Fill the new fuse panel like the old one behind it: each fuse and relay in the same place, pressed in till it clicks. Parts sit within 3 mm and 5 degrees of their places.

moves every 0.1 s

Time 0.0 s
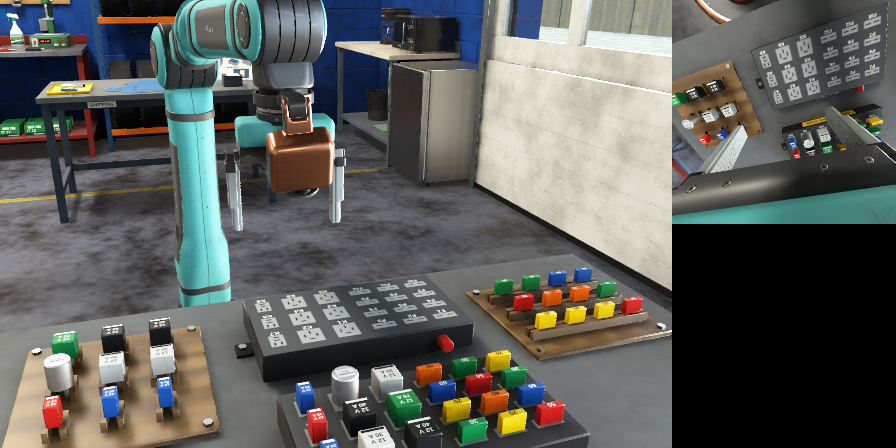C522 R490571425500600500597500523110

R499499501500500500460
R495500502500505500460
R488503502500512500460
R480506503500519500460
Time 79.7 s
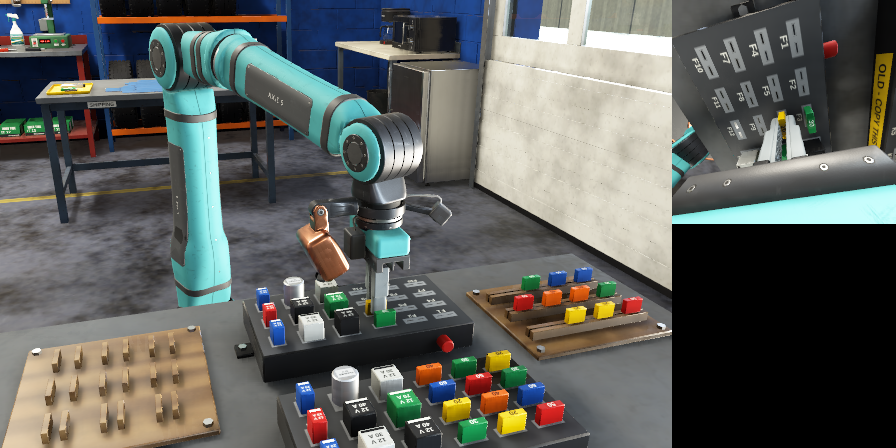C522 R520609440500600500530500405007

hold
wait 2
R499497501500500500510
R499498500
hold
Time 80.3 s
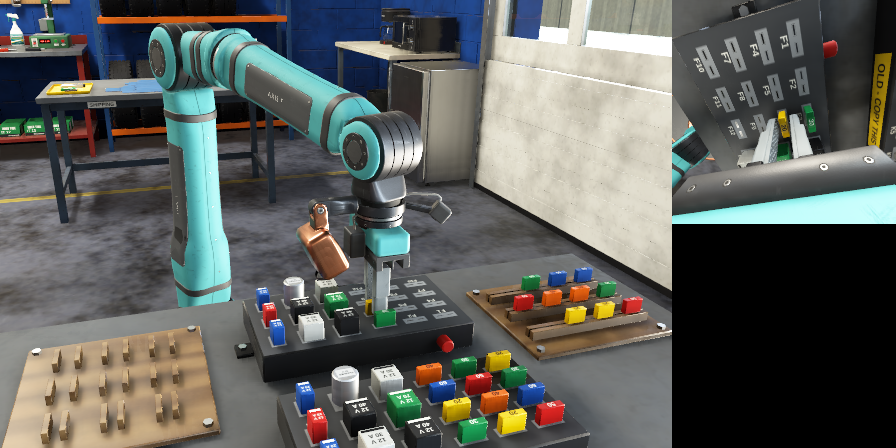C522 R520609441500600500530500405017

R499498500
R500485501
R504471503
R519468510
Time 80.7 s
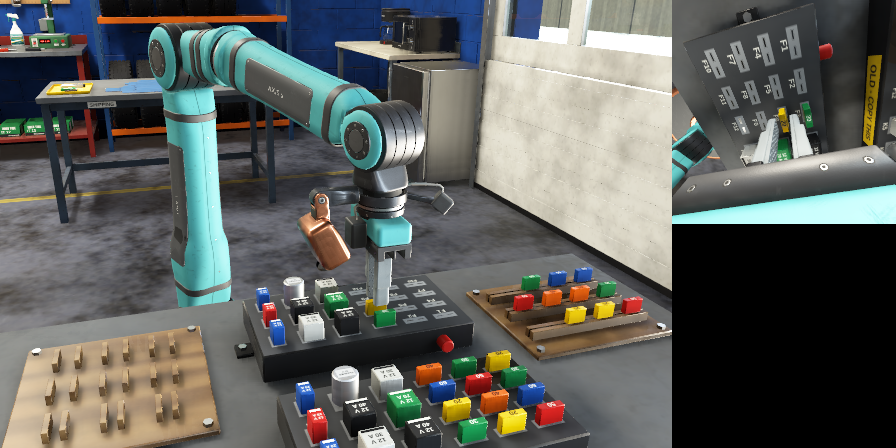C522 R520605440500600500530500404017

R537475517
R551488523
R558496526
R560500527
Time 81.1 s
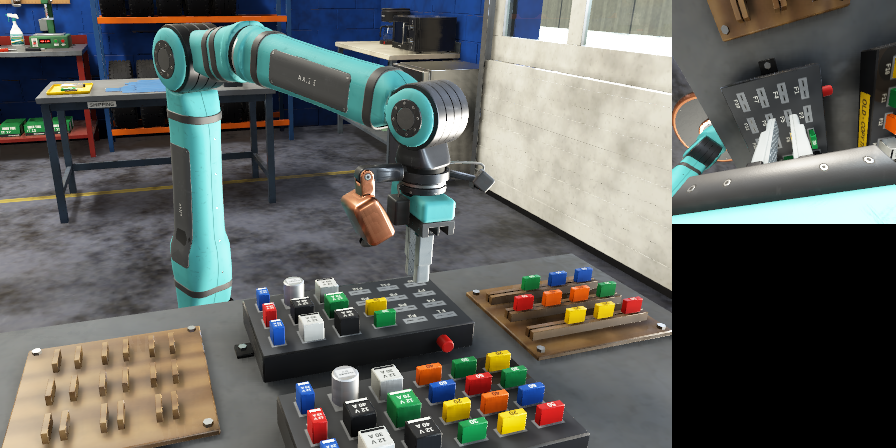C522 R534600447499600500530500404017

R560501528500500499500
R560502527
R560502527
R560503527
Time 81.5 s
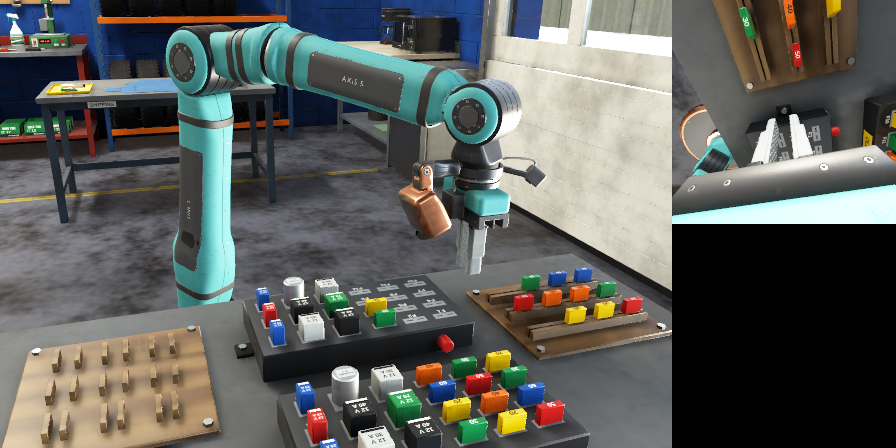C522 R555600455499600500530500404017

R560503527
R560502527
R560503527
R559503527
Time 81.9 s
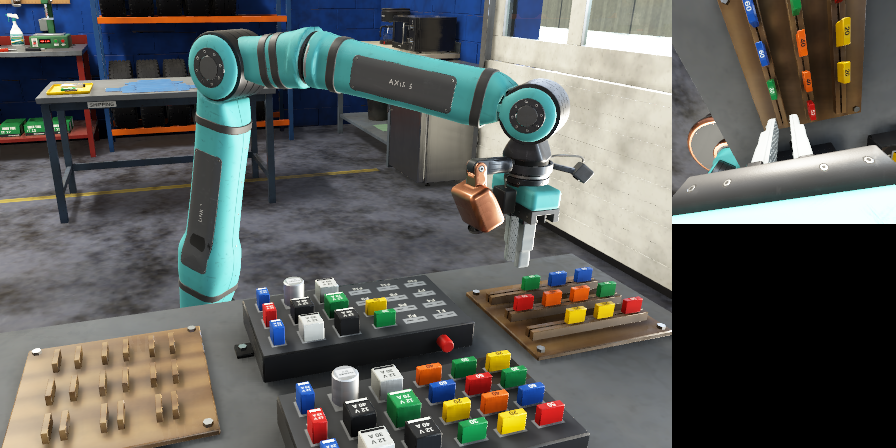C522 R578602465499600500530500404017

R558506526
R549515523
R538524518
R523528511
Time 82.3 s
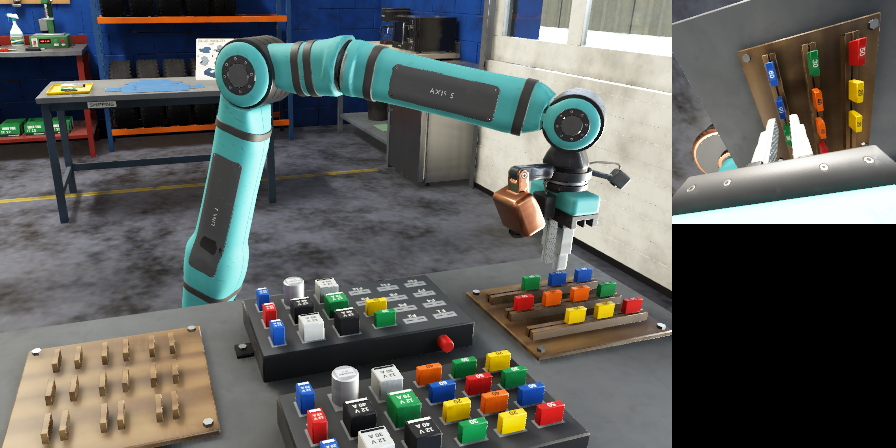C522 R594608472500600500530500404017

R510527506
R502517503
R499508501
hold
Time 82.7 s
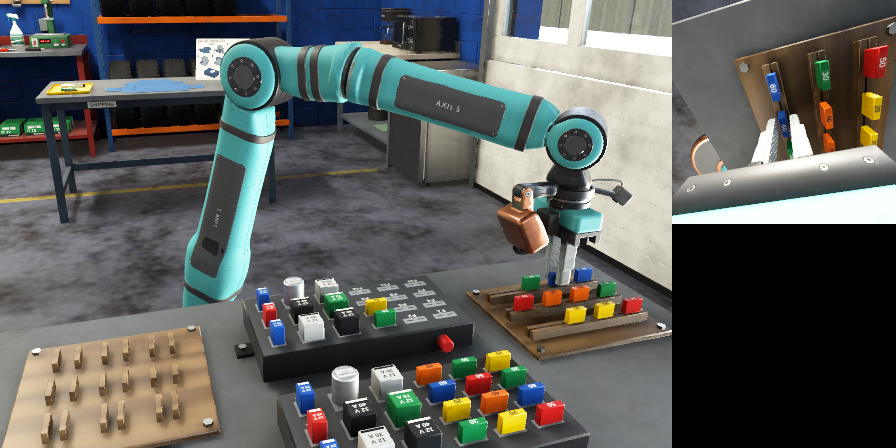C522 R596614473500600500530500404017

hold
hold
hold
R499498501500500500482
hold
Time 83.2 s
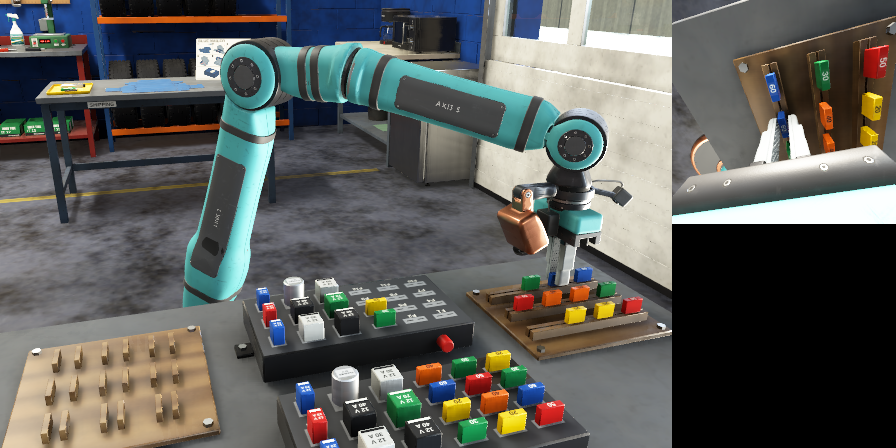C522 R596614473500600500530500404008

hold
hold
R499491501
R499477501
R491465498
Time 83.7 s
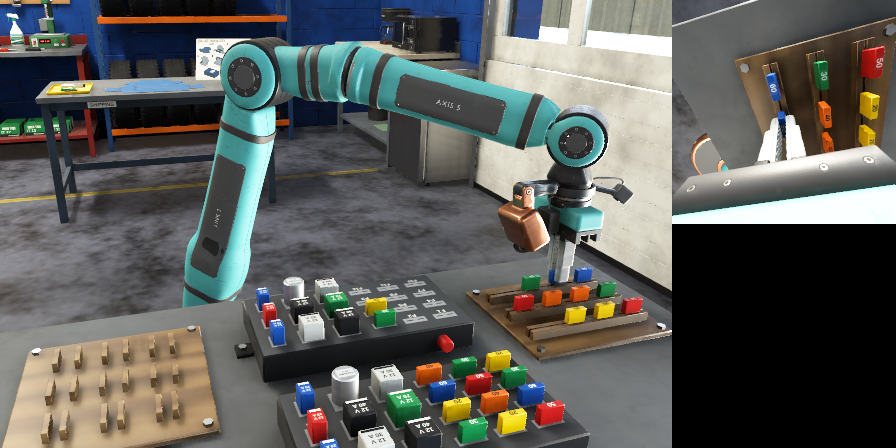C522 R596612473500600500530500404007

R476461494
R459466488
R445476484
R438486482
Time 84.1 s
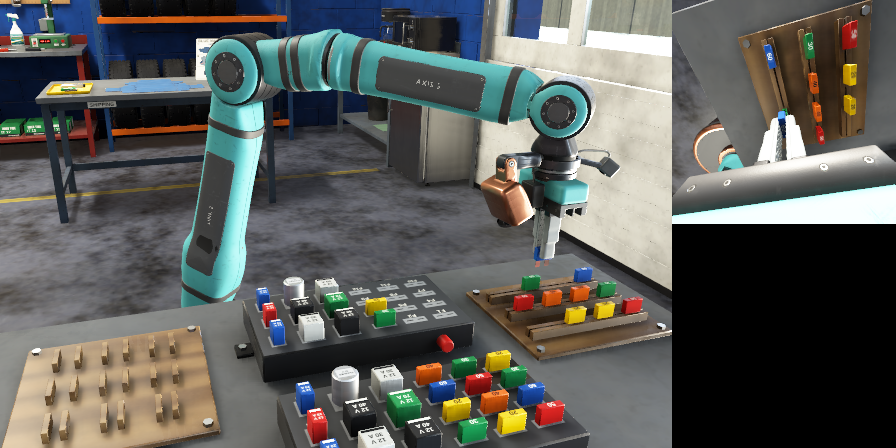C522 R585601469500600500530500404007

R435492481
R435494481
R435494481
R435493481
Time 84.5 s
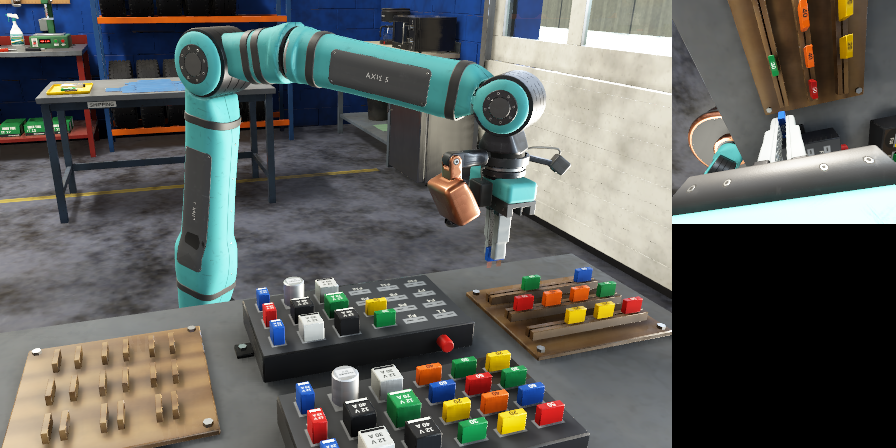C522 R567599464501600500530500404007

R434493481
R434494480
R434494480
R434494481
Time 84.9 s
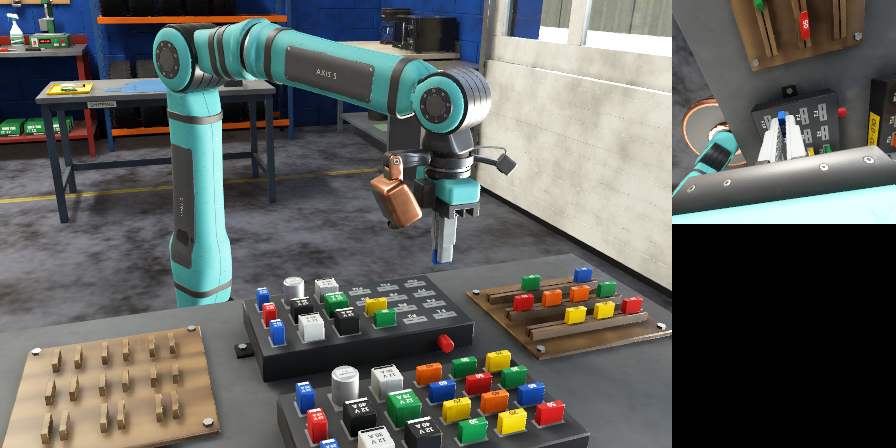C522 R542597456501600500530500404007

R435495481
R439502482
R448512484
R462522489
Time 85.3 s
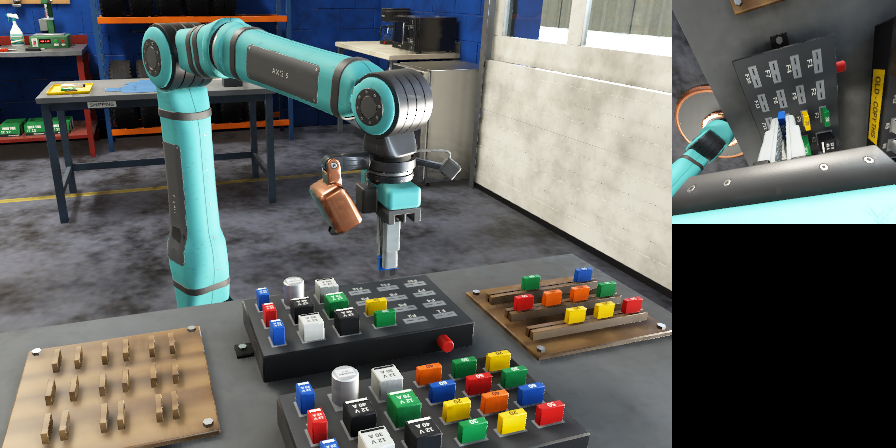C522 R522597450501600500530500404007

R479526494
R491522498
hold
hold
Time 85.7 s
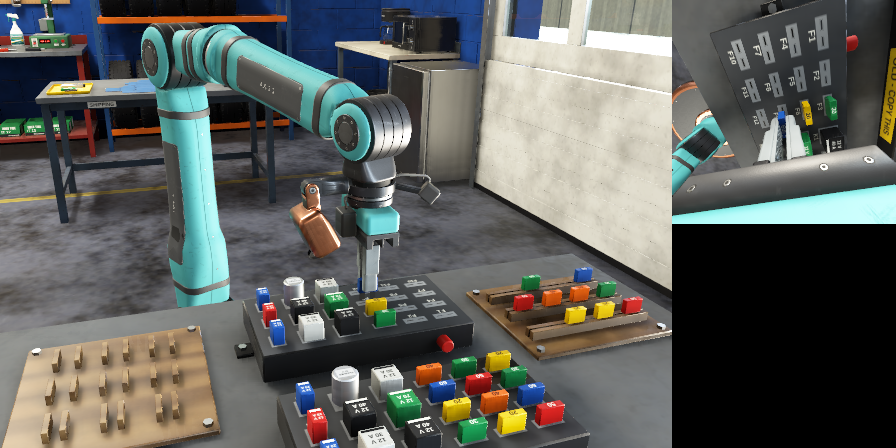C522 R517605449500600500530500404007

hold
hold
R500503501
R499506501
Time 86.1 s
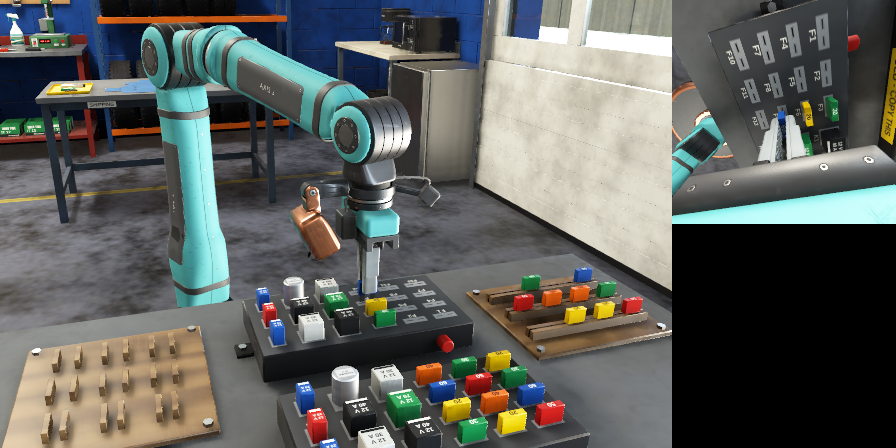C522 R517606449500600500530500404007

R499511500
R499513500
R499515500
R499515500
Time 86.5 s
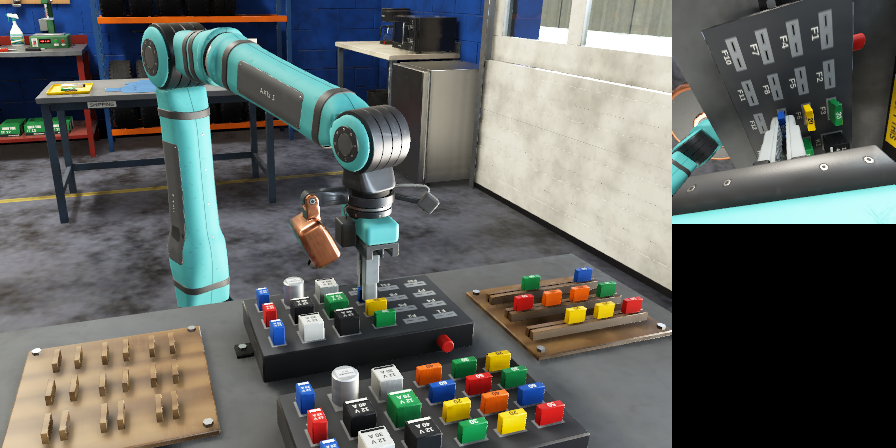C522 R517609449500600500530500405007

R499514500
hold
R499504501
R499498501
R499497501
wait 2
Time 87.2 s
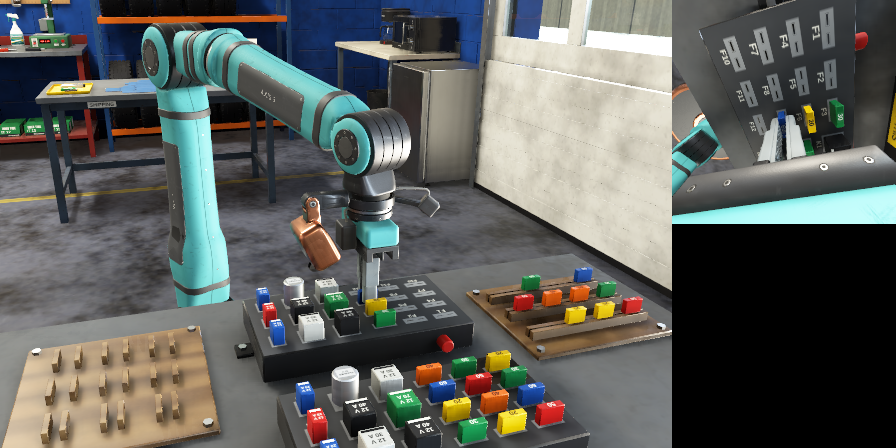C522 R517609449500600500530500404007

hold
R499497500500500500510
R499498500
hold
R499498501
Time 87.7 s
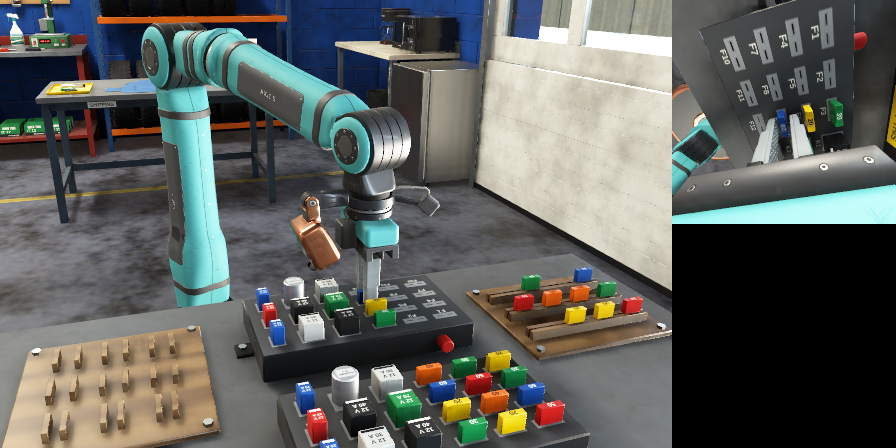C522 R517609448500600500530500405017

R500485501
R504471502
R521468503
R540475505
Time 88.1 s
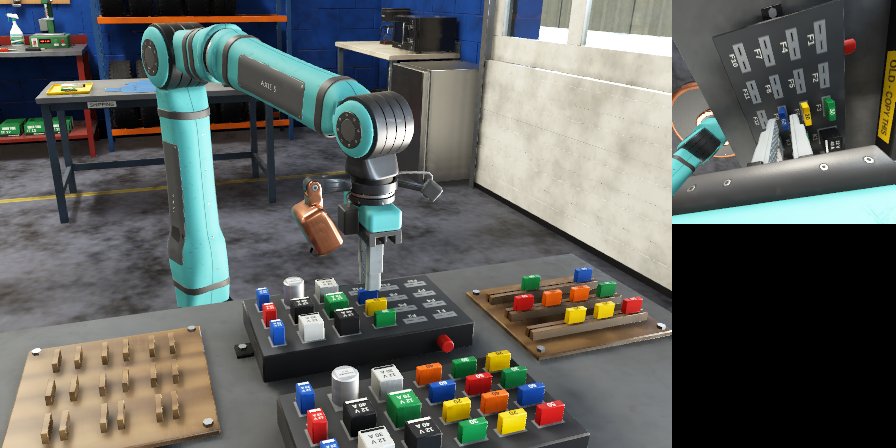C522 R518604449500600500530500404017

R556488506
R563496508
R565501509
R565503509
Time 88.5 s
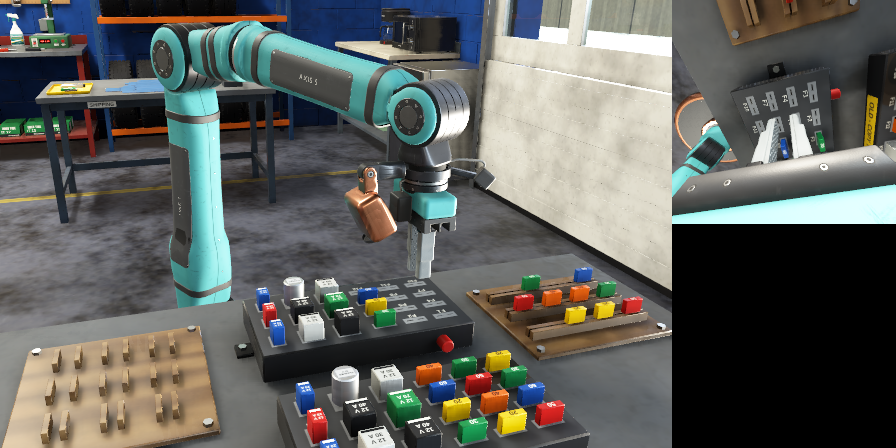C522 R538600451499600500530500404017

R565503508
R564503508
R564503508
R564503508
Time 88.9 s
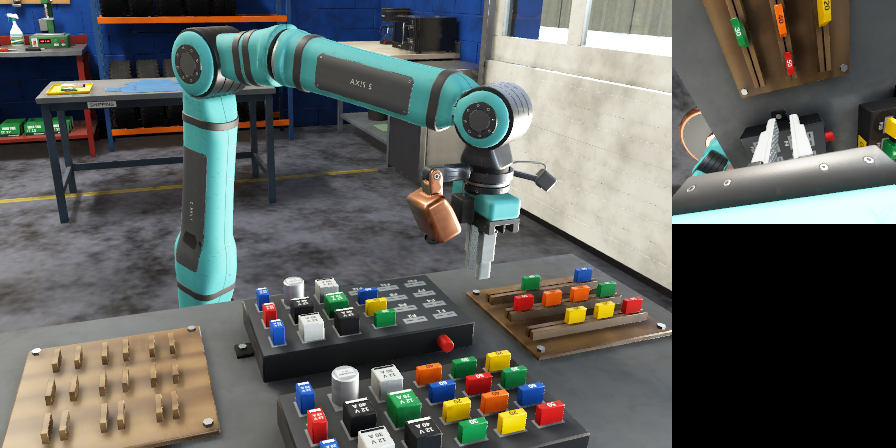C522 R560601453499600500530500404017

R564504508
R562507508
R553516507
R541524505
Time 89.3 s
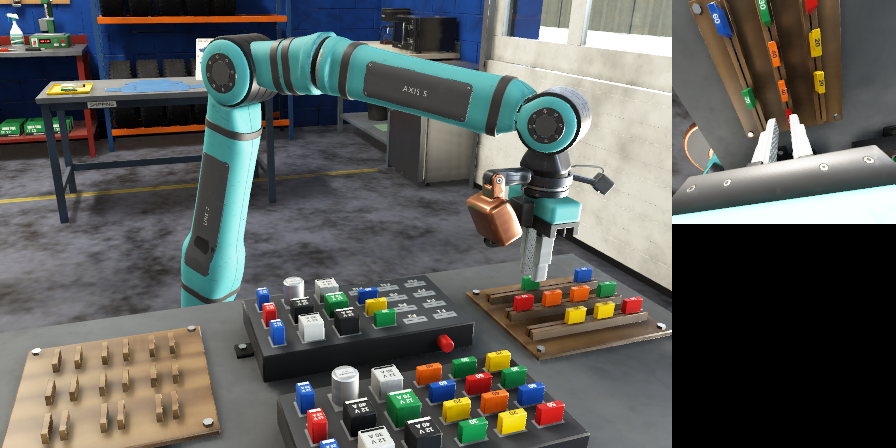C522 R581604455499600500530500405017

R525528503
R511526502
R502517501
R500508501
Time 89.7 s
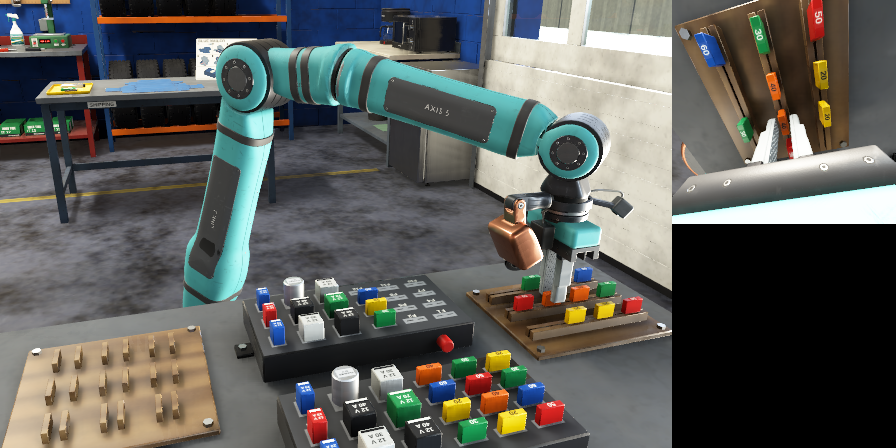C522 R588613456500600500530500404017

R499502501
hold
hold
hold
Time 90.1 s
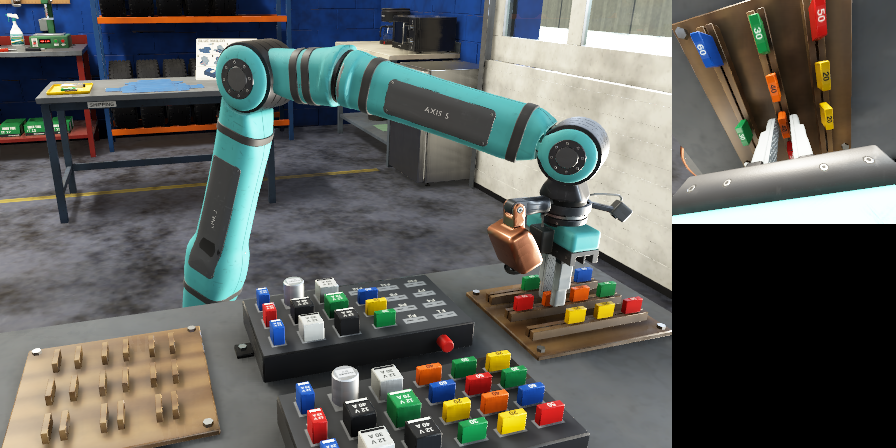C522 R588614456500600500530500405017

R499498500499500500482
hold
hold
hold
R499491501
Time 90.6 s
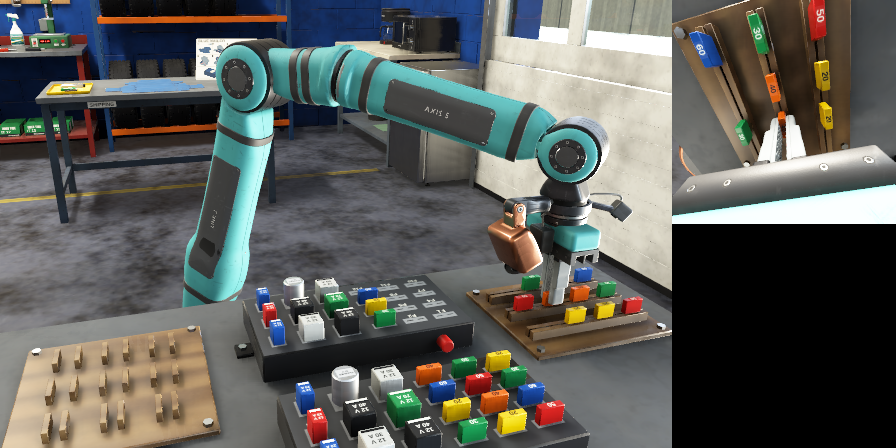C522 R588614456500600500530500405007

R499476501
R490465501
R473460501
R455466501
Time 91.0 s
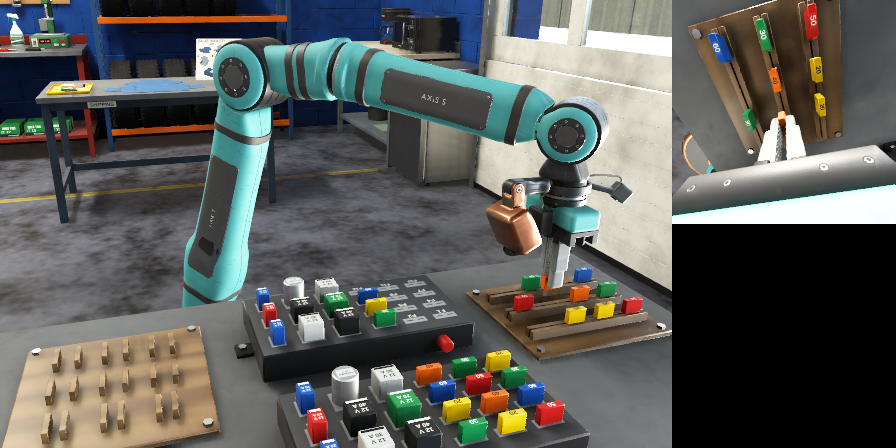C522 R585605456500600499530500405007

R441476501
R434486501
R431491502
R430492501
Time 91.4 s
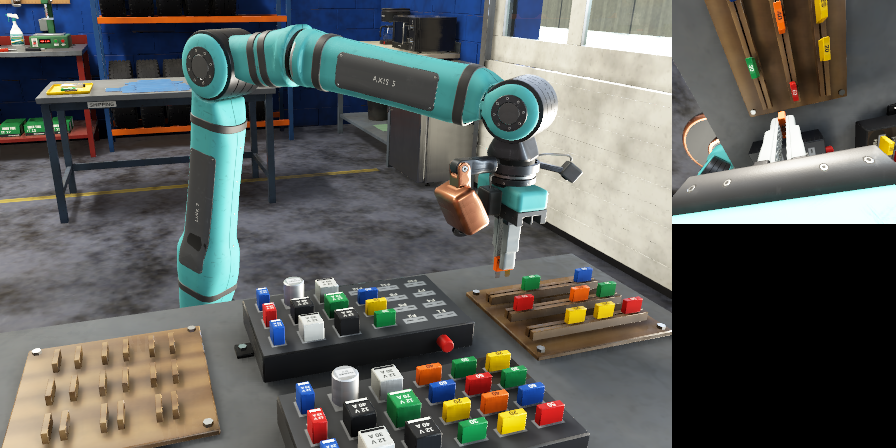C522 R565599456500600500530500404007

R429493502
R430493501
R430493501
R430494501
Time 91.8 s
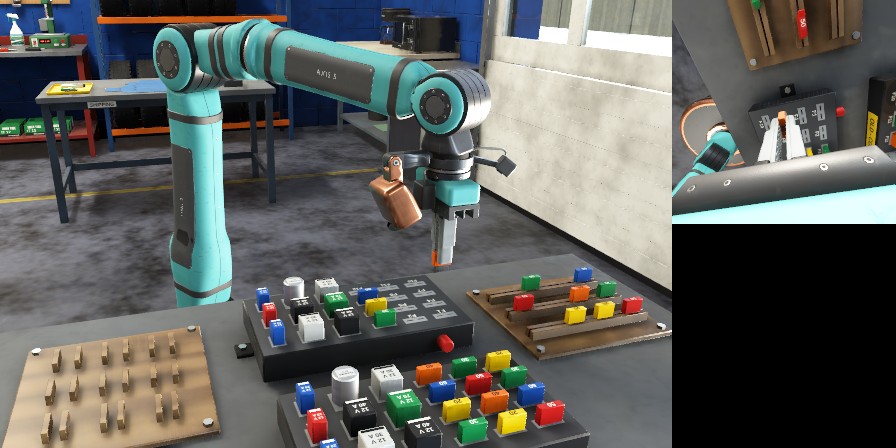C522 R542597456500600500530500404007

R430495501
R434501502
R443511501
R459520501
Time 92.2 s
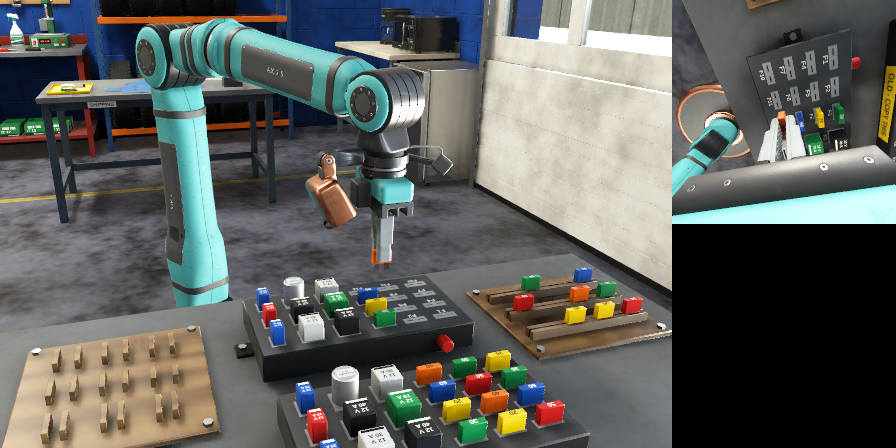C522 R520597457501600500530499405007

R477526501
R490522501
R497513501
hold
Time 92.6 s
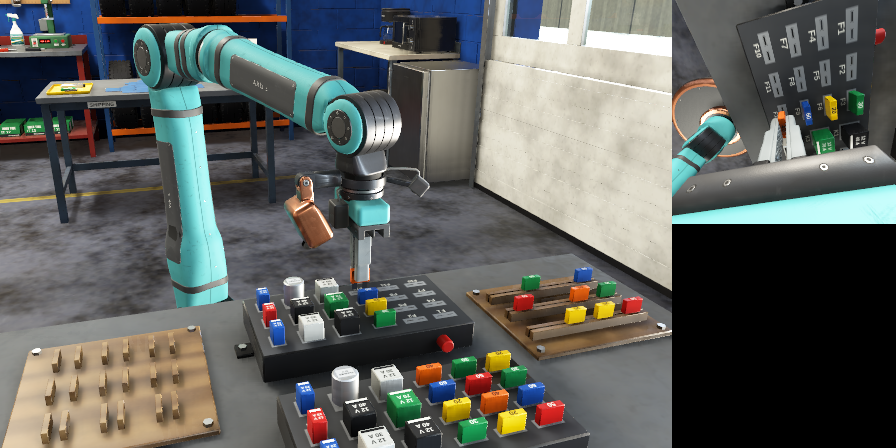C522 R514605457500600500530500405007

hold
hold
R500503501
R500506501
R500511500
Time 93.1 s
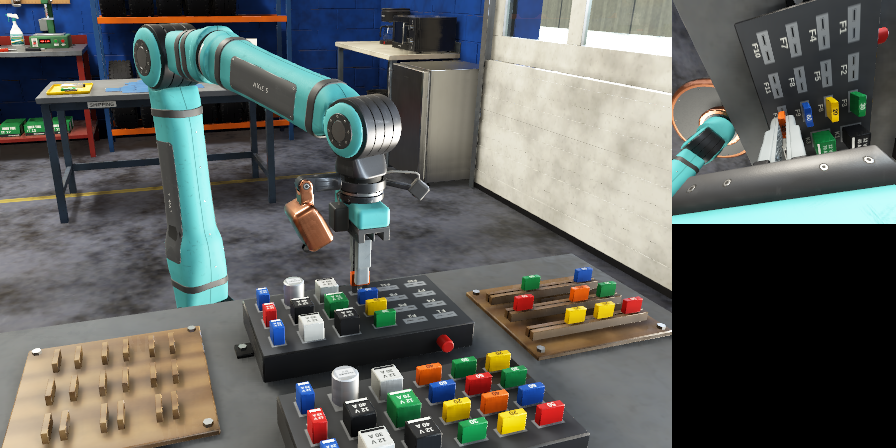C522 R514606457500600499530500405007

R499514500
R499515500
R499515500
R499515500500500500500
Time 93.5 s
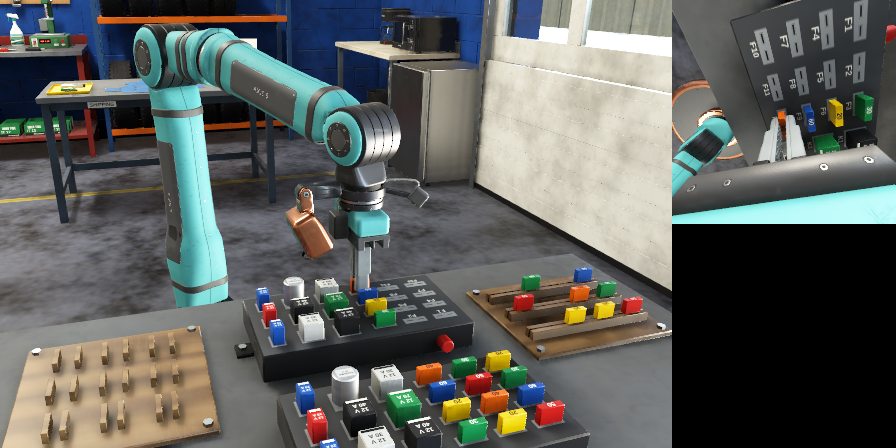C522 R514609457500600500530499405008

R499510500
R499504500
R499498500
R499497500
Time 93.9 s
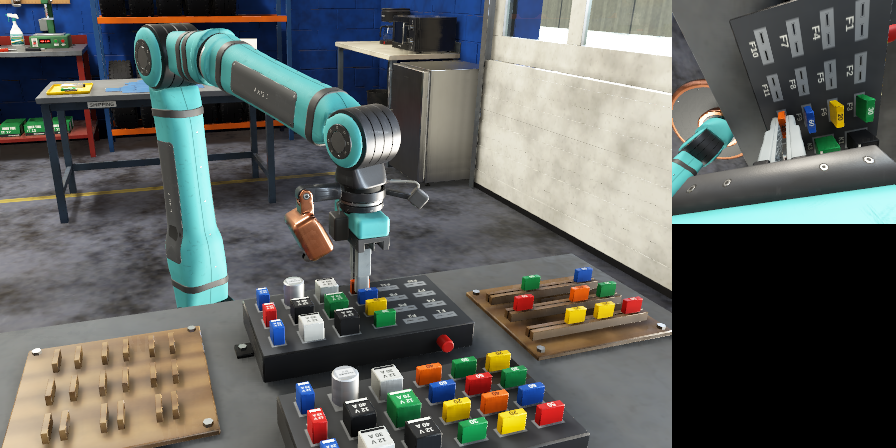C522 R514609457500600500530500405007

hold
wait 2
R499498500500500500510
hold
R499499501
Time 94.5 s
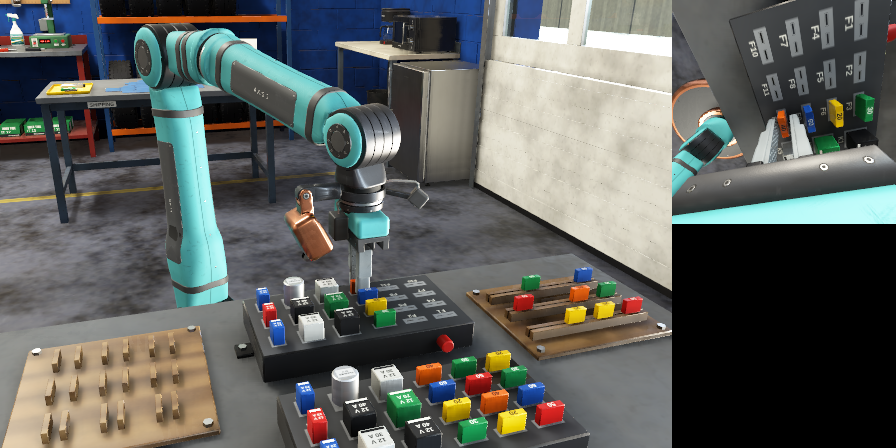C522 R514609456500600500530500405017

R500497501
R501484501
R506470500
R524468497
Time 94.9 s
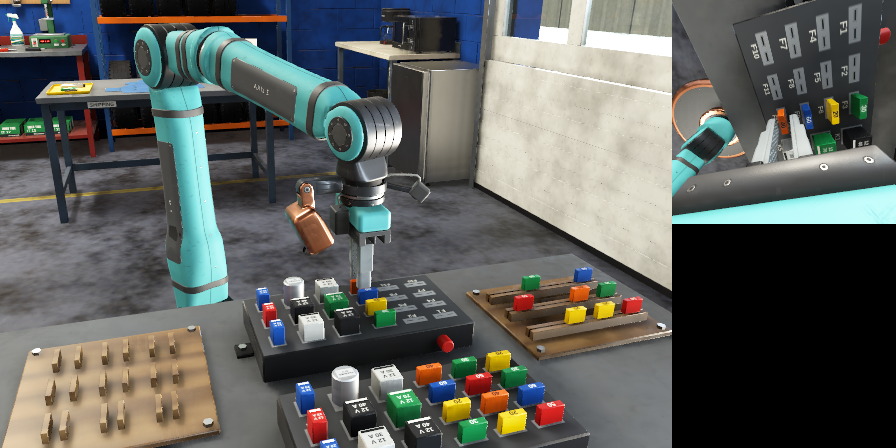C522 R515605456500600500530500405017

R545476493
R561489490
R568497488
R570501489
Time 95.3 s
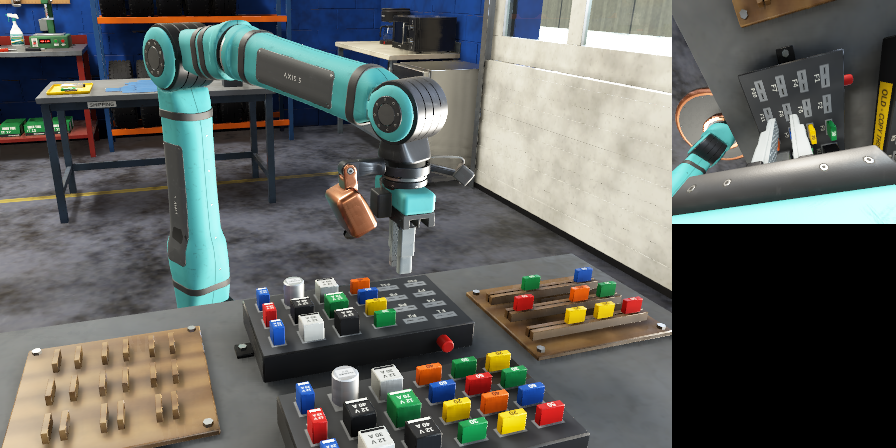C522 R532600453500600500530500405017

R570503489
R570503489
R570503489
R570503488
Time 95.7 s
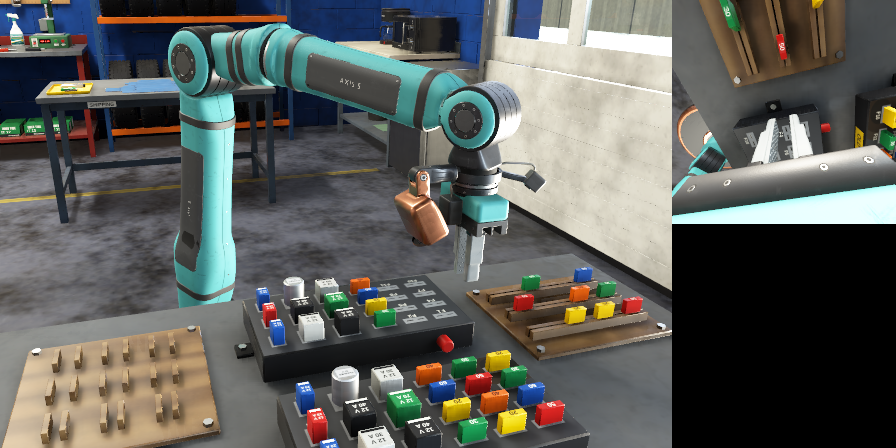C522 R556601449499600500530500405017

R569503489
R569504489
R567506489
R559515490
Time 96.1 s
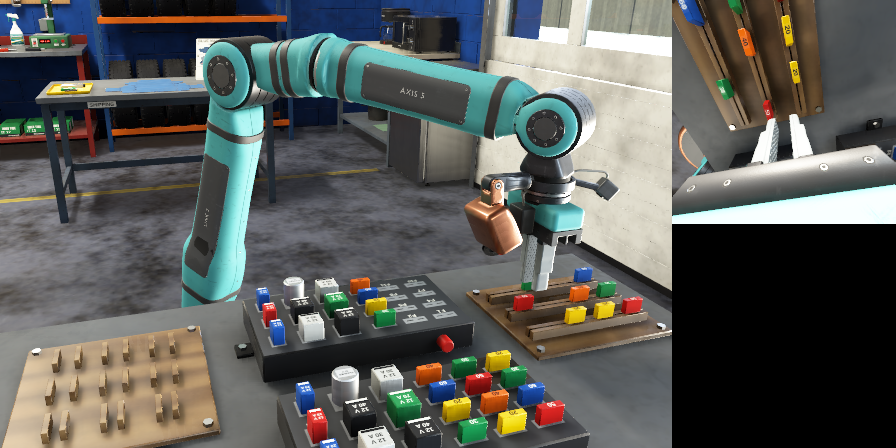C522 R579602445499600500530500405017

R547524492
R529528496
R514527499
R503518500
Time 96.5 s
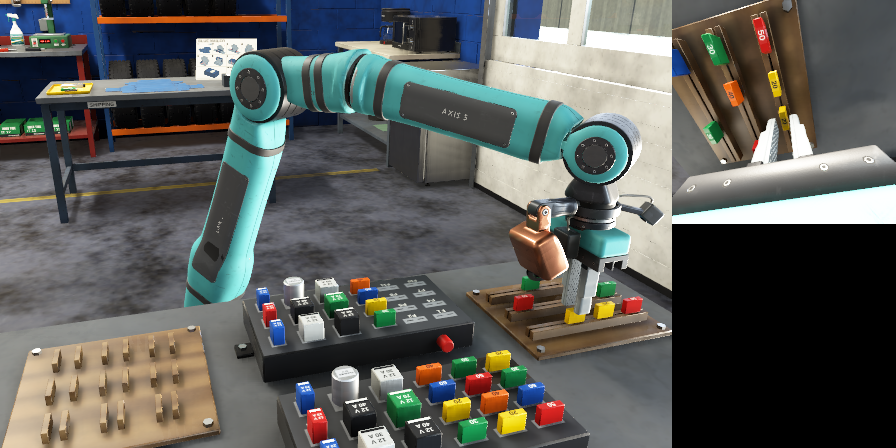C522 R592611443500600500530500405017

hold
hold
R499499501
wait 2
R499498501499500500482
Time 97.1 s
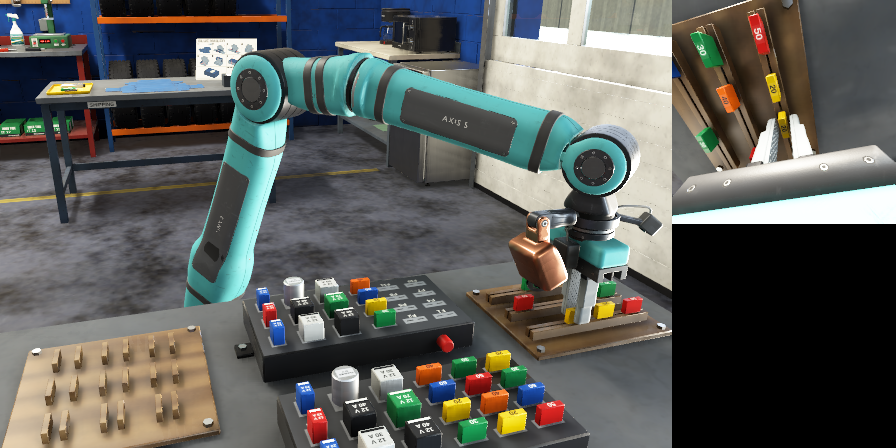C522 R592614443500600500530500405017

hold
hold
hold
R499491500
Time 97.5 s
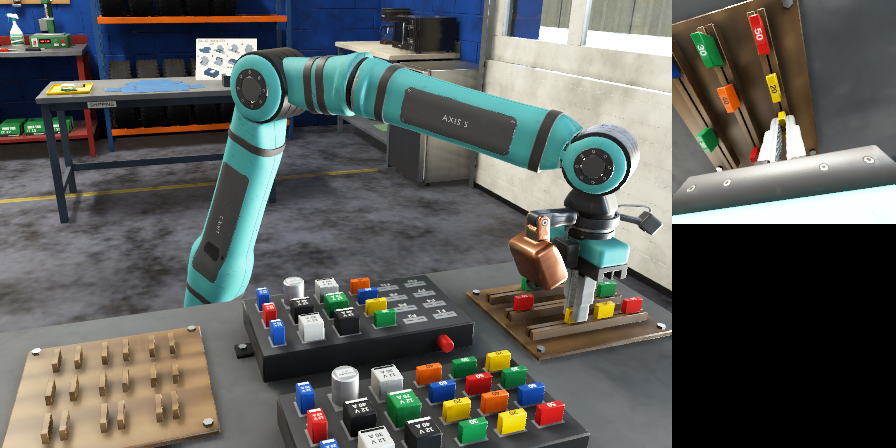C522 R592614443500600500530500405008

R499477500
R491466499
R476461498
R459466496
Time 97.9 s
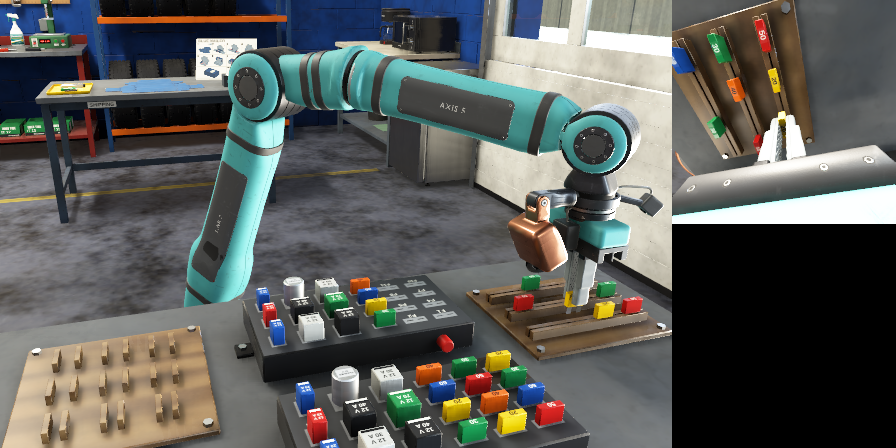C522 R591607442500600499530500405008

R445475495
R437484493
R434491493
R433493493
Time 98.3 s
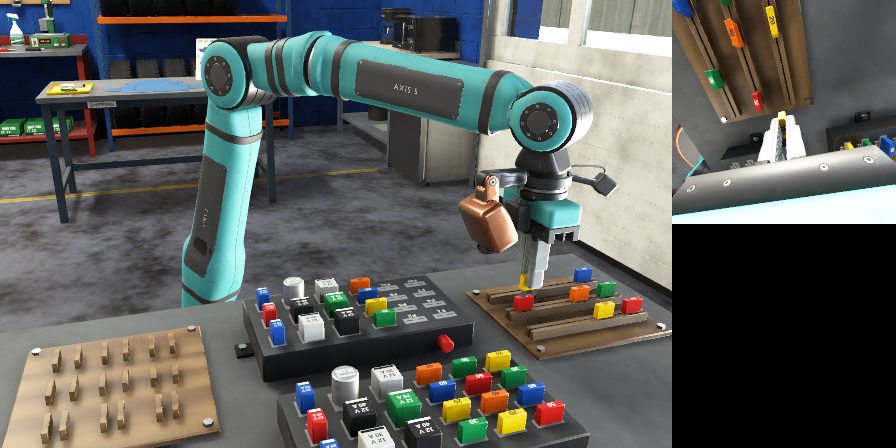C522 R573599440500600500530500405008

R434493493
R433493493
R433494492
R437500493
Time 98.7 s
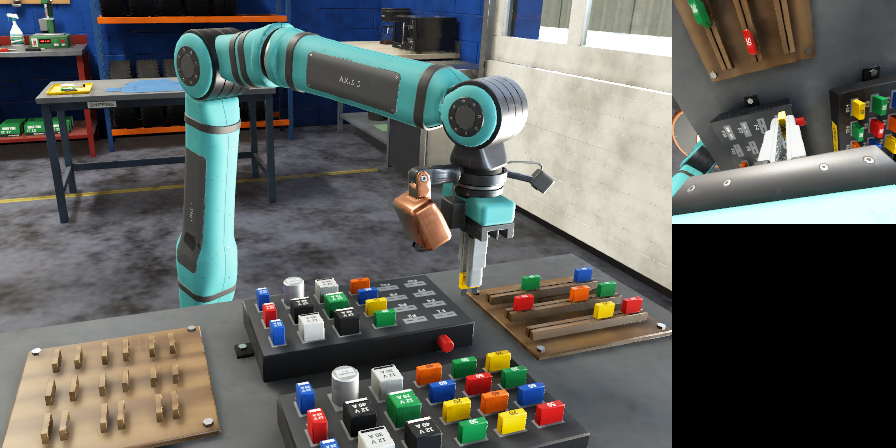C522 R549597438500600500530500405008

R444509494
R459518496
R476523498
R490520499
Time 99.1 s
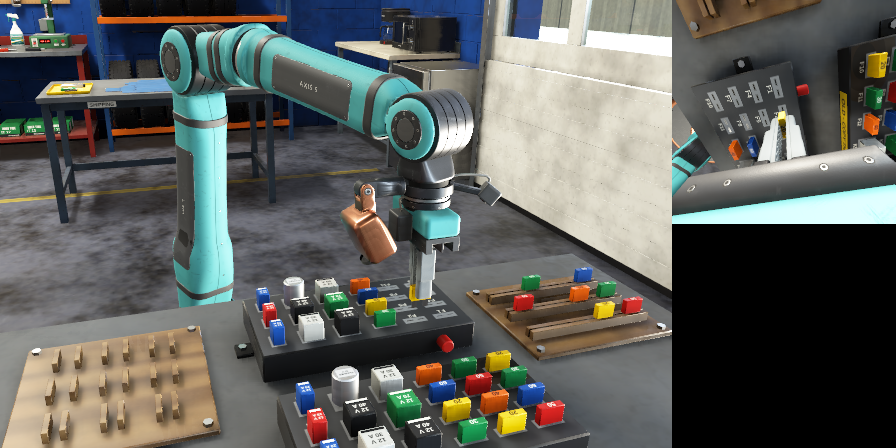C522 R534601436500600500530500405008

R497512501500500500500
hold
hold
hold
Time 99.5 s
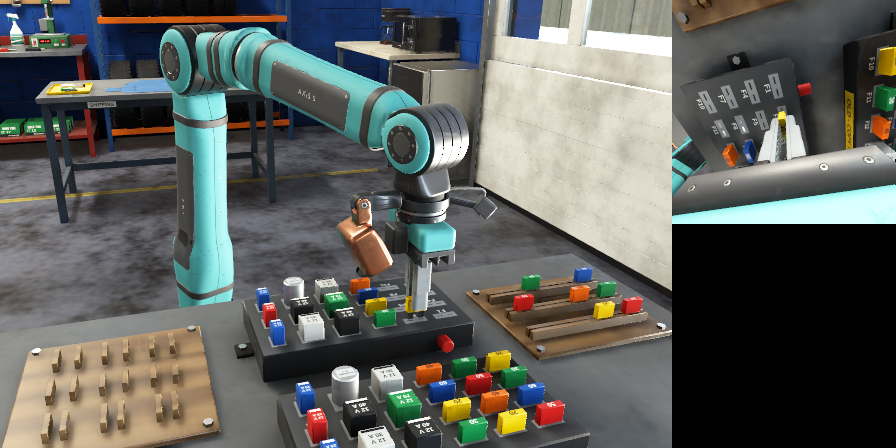C522 R533605436500600500530500405007

hold
R499502500
R499506500
R499511500
R499513501
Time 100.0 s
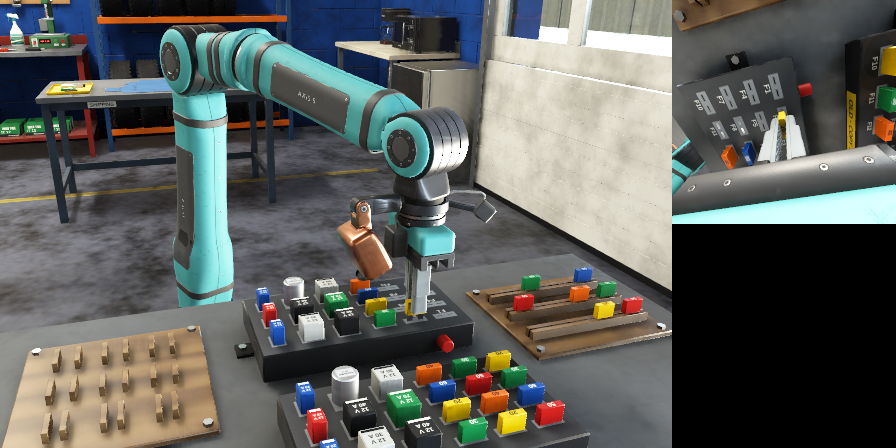C522 R533607436500600500530500405008

R499517500
R499515500
R499514500
R499510500
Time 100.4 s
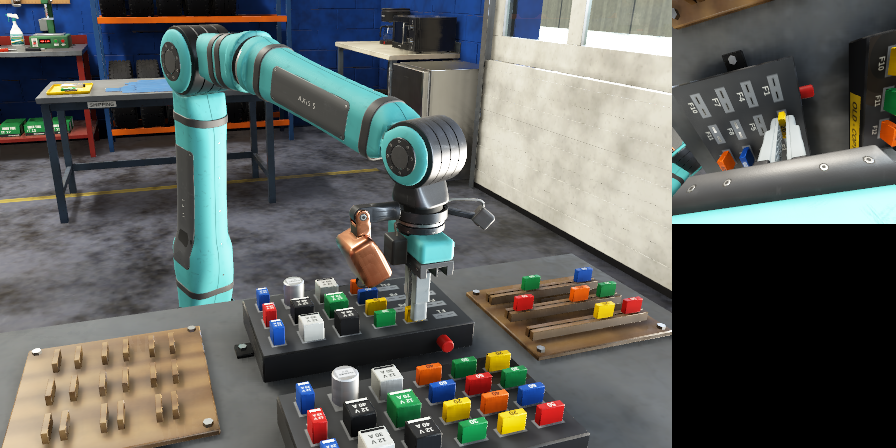C522 R533609436500600500530499405008

R499503500
R499498500
R499496500
hold
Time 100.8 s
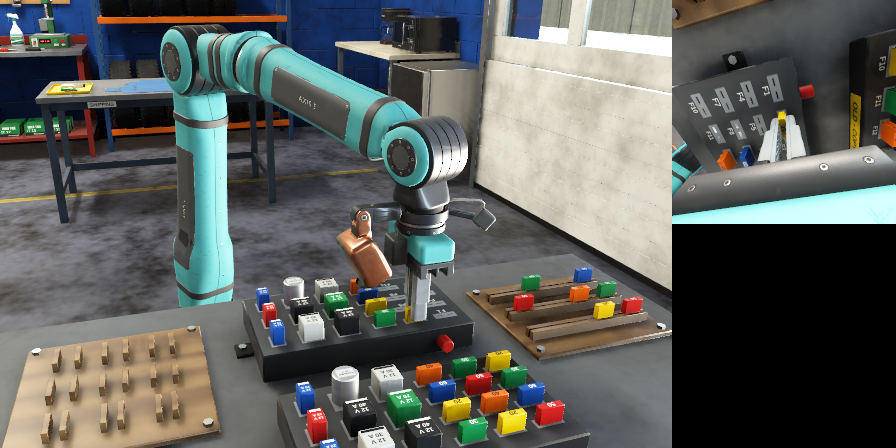C522 R533609436500600500530500405007

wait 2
R499497500499500500510
R499498500
hold
R500497501
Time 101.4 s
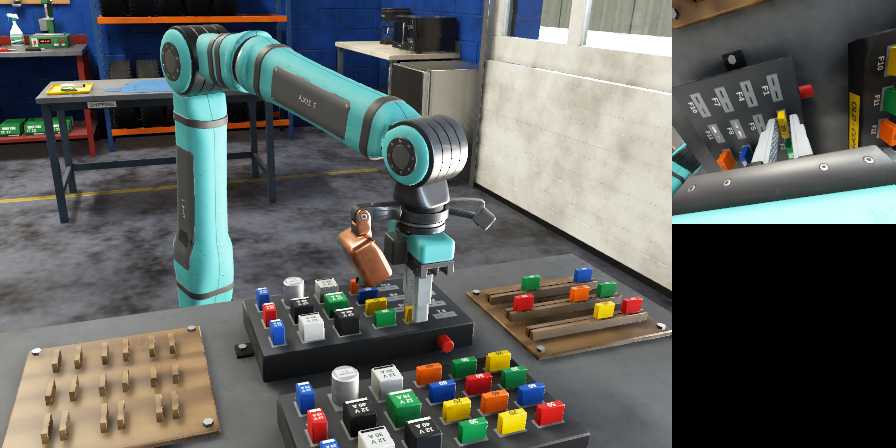C522 R533609436500600500530500405017

R503484502
R509471505
R527470511
R546479518
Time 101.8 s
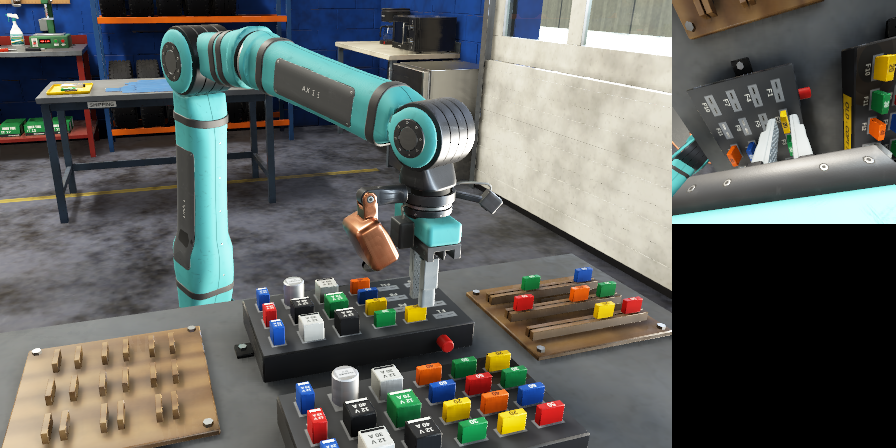C522 R536602437500600499530499405017

R561491523
R568498526
R569501526
R569502526
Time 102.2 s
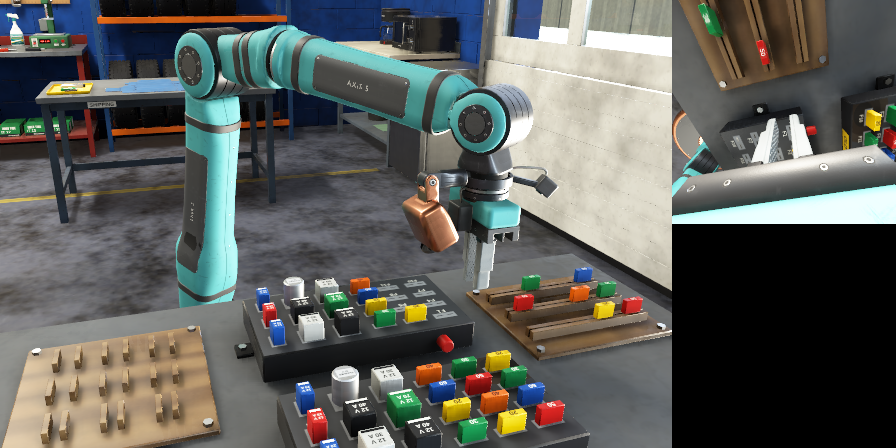C522 R558601444499600499530499405017

R568503526
R568503526
R568504527
R567505526
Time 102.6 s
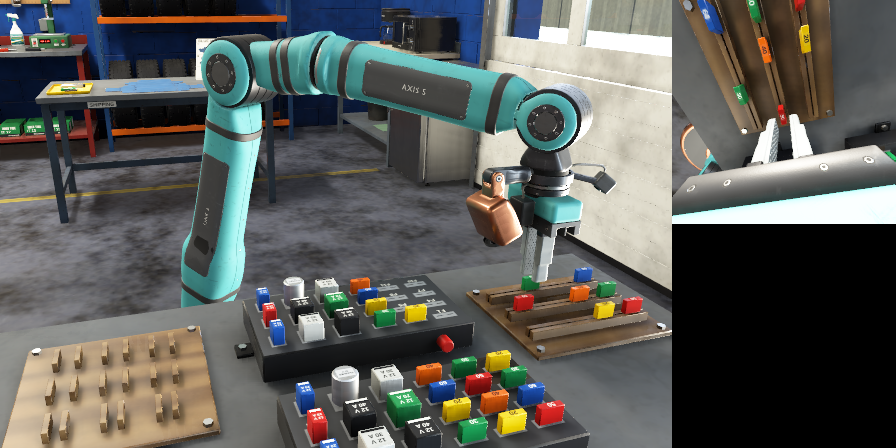C522 R581602453499600499530499405017

R559514523
R548523518
R529529512
R514527506
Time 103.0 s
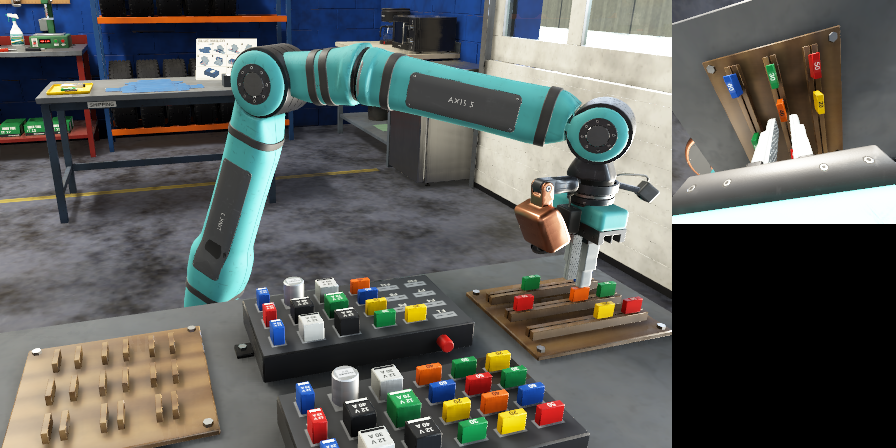C522 R599609459499600499530500405017

R503518503
R499509501
hold
hold
